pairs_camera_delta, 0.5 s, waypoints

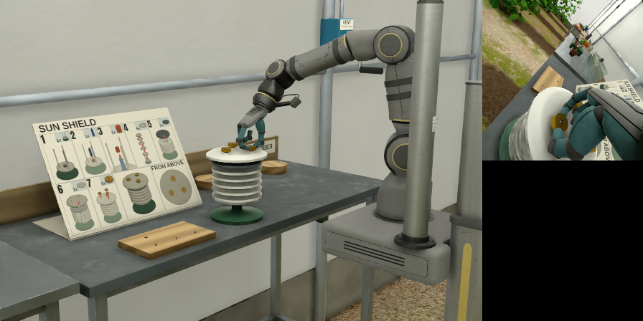R 24 -28 1617, 0 98 22, -83 12 -55, 11, tips 13 22 91, 17 54 92, 6 37 55. Base. Camera 1355, 0 -98 -22

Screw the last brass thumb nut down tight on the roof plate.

position x=+1 y=+0 z=+0 rotation rx=+0.1 ry=+31.2 rz=+7.0 grip=-11 thumb thumb_x=+3 thumb_y=+14 thumb_z=-6 index index_x=+0 index_y=-15 index_z=-8 middle middle_x=+0 middle_y=+0 middle_z=-1 | base forward=+0 left=+0 turn_left=+0.0
